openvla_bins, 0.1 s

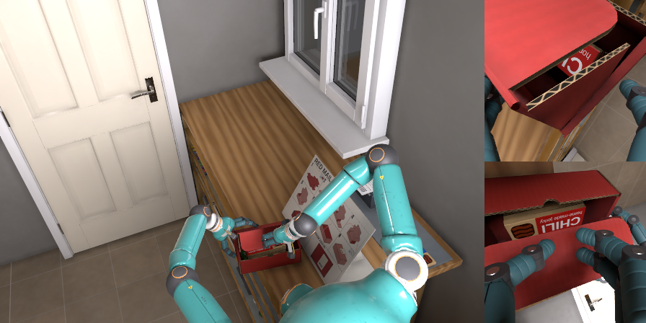R 105 283 1591, -38 39 84, -91 1 -42, 21, tips 0 -20 146, 12 19 147, -12 19 146. L 2 288 1678, 62 46 64, -56 83 -5, 117, tips 0 67 146, 12 -69 146, -12 -65 146. Base. Camera 1389, -8 -77 -64

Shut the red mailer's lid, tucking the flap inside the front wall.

128 132 132 133 127 128 45 128 128 128 128 128 128 128 128 128 128 130 127 128 128 128 234 128 128 128 128 129 128 128 128 128 128 128 128
